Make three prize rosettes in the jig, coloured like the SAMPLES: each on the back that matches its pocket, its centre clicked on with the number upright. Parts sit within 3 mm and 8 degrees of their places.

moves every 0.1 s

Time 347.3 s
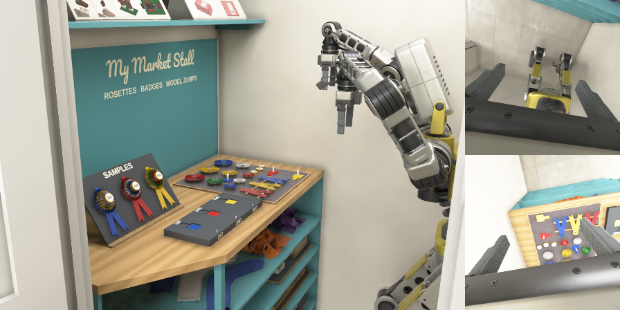C516 R593565722500600500458500409110e645544686 L590586630500600501542499591110e597549560

hold
B500500505
B500500517
B500500532
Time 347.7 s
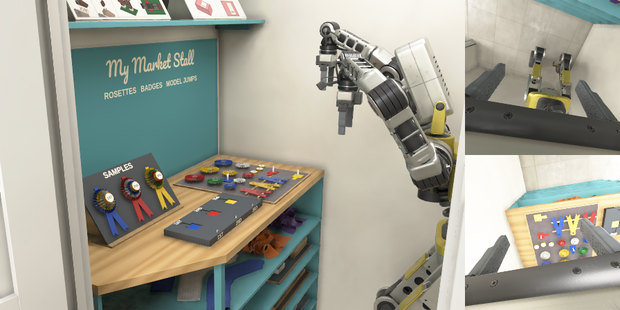C516 R590565719500600500461500408110e644544685 L590586627500600500539499592110e599549559

R499500499 B500500546
R499500499 L500500499 B500500558
L500500499 B500500565
R500500499 B500500568
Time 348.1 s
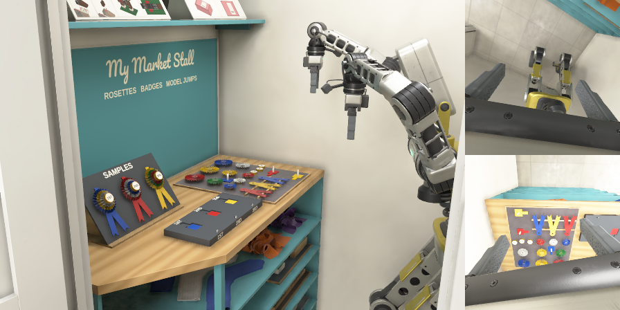C516 R575565702500600500478500402110e635545679 L591586611500600501522499598110e611549547

R500500499 B500500566
B500500560
B500500551
B500500538
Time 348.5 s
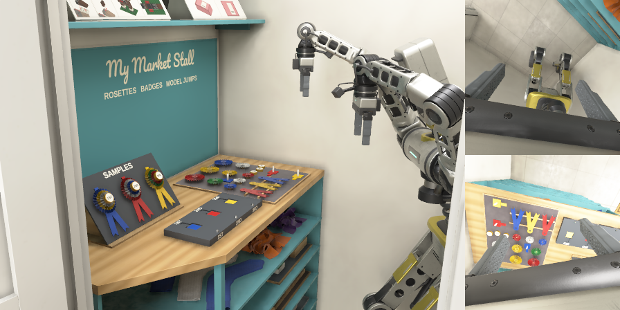C516 R563565683500600500496500400110e626545670 L595586597500600501504499600110e628549536

B500500523
R500500502 B501500509
R501500502 L500500501 B509500505
B521500510
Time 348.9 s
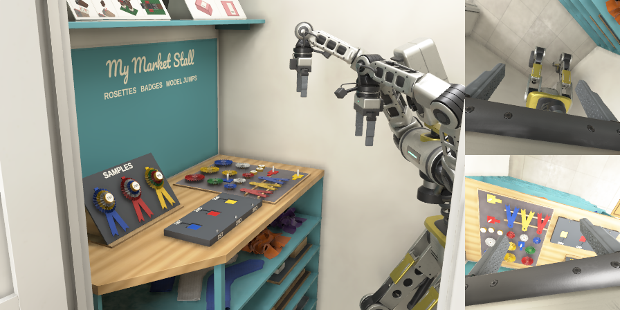C516 R560564679500600500499500400110e623544668 L595586594500600501501499600110e630549534

B533500518
B544501524
B552502529
R498500499 B558502533
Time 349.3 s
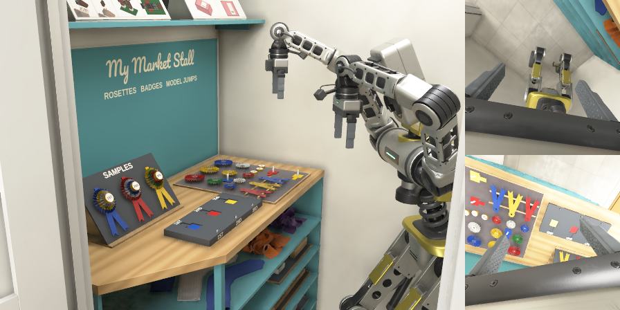C516 R535565669500600500507500400110e602544664 L577586587500600501493499600110e619549531

B561502535
B562502534
B559502533
B553501530
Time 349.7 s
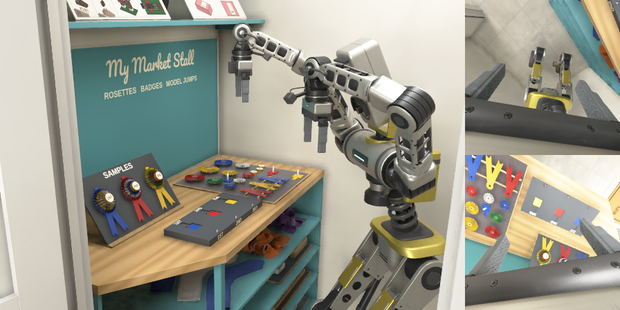C516 R504565653500600500518500402110e571545655 L554586576500600501482499598110e602549525

B546501526
B536501521
B525501514
R502499501 B512500507
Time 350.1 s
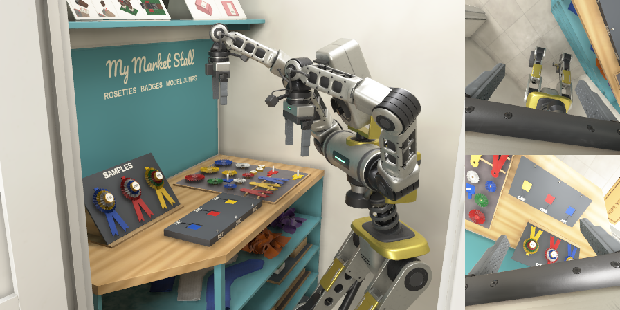C516 R488565643500600500523500403110e552545648 L542586569500600501477499597110e592549520

hold
hold
hold
hold
